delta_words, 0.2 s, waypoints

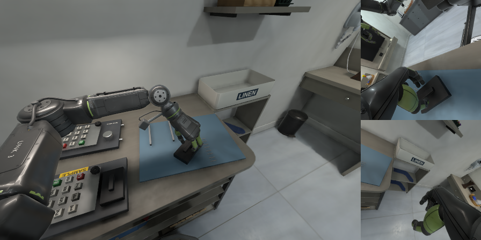R 436 235 172, 0 100 -1, 18 1 98, 28, tips 15 17 124, 15 77 125, 6 43 74, -10 40 66, -21 39 60. L 30 408 330, 11 98 16, -82 0 58, 35, tips 15 -22 124, 24 -72 125, 6 -72 125, -10 -40 66, -21 -39 60. Base. Head 10 41. Camera 470, 0 65 76, 100 0 0

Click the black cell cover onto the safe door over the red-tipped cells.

R right 0 tipaway 0 open 1t500500500m500500500r500500500l500500500 L left 1 away 1 close 1t500500500m500500500r500499499l500500500 B500500500
